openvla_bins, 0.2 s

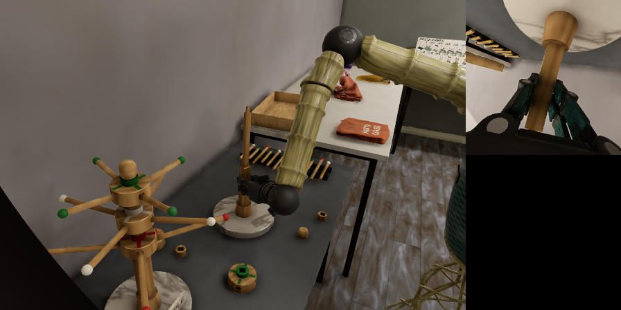R 46 94 1097, -40 -11 91, -91 18 -37, 29. Camera 756, 2 -88 -47

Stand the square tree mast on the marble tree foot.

128 128 128 128 128 128 105
